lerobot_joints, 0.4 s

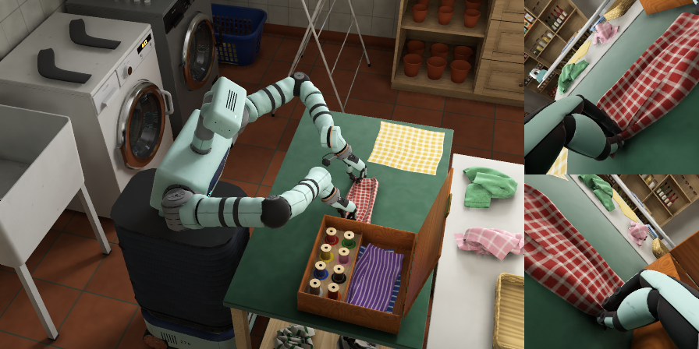R joints 122 30 -100 93 -139 79 -102, 588 49 14, 3 1 -100, 100 -1 3, 0, tips 14 30 105, 18 40 105, 6 42 106. L joints 81 80 -65 118 75 -77 90, 580 247 13, 2 0 -100, -100 -1 -2, 0, tips 13 -34 103, 17 -45 105, 4 -43 104. Torso joints 112. Base. Camera 800 -1304 1550, -25 67 -69, 95 30 -5
{"right_j1.pos": 121.7, "right_j2.pos": 30.0, "right_j3.pos": -100.3, "right_j4.pos": 92.9, "right_j5.pos": -139.0, "right_j6.pos": 79.4, "right_j7.pos": -102.0, "right_grip.pos": 0, "right_thumb_x.pos": 13.5, "right_thumb_y.pos": 30.1, "right_thumb_z.pos": 105.5, "right_index_x.pos": 18.4, "right_index_y.pos": 40.4, "right_index_z.pos": 105.0, "right_middle_x.pos": 5.8, "right_middle_y.pos": 41.7, "right_middle_z.pos": 106.2, "left_j1.pos": 81.5, "left_j2.pos": 79.6, "left_j3.pos": -65.2, "left_j4.pos": 118.1, "left_j5.pos": 75.2, "left_j6.pos": -76.8, "left_j7.pos": 90.1, "left_grip.pos": 0, "left_thumb_x.pos": 13.0, "left_thumb_y.pos": -33.7, "left_thumb_z.pos": 103.0, "left_index_x.pos": 16.9, "left_index_y.pos": -44.6, "left_index_z.pos": 104.7, "left_middle_x.pos": 3.8, "left_middle_y.pos": -43.0, "left_middle_z.pos": 103.8, "t1.pos": 112.1, "forward.pos": 0.0, "left.pos": 0.0, "turn_left.pos": 0.0}

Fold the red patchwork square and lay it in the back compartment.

{"right_j1.pos": 122.4, "right_j2.pos": 30.8, "right_j3.pos": -99.6, "right_j4.pos": 93.1, "right_j5.pos": -137.7, "right_j6.pos": 79.2, "right_j7.pos": -103.3, "right_grip.pos": 0, "right_thumb_x.pos": 15.0, "right_thumb_y.pos": 54.0, "right_thumb_z.pos": 95.7, "right_index_x.pos": 15.5, "right_index_y.pos": 25.6, "right_index_z.pos": 97.4, "right_middle_x.pos": 4.4, "right_middle_y.pos": 32.6, "right_middle_z.pos": 101.5, "left_j1.pos": 83.0, "left_j2.pos": 80.1, "left_j3.pos": -64.6, "left_j4.pos": 117.9, "left_j5.pos": 77.7, "left_j6.pos": -78.0, "left_j7.pos": 89.4, "left_grip.pos": 0, "left_thumb_x.pos": 14.8, "left_thumb_y.pos": -48.5, "left_thumb_z.pos": 96.9, "left_index_x.pos": 17.0, "left_index_y.pos": -34.1, "left_index_z.pos": 100.3, "left_middle_x.pos": 4.0, "left_middle_y.pos": -40.4, "left_middle_z.pos": 102.2, "t1.pos": 112.0, "forward.pos": 0.0, "left.pos": 0.2, "turn_left.pos": 0.0}
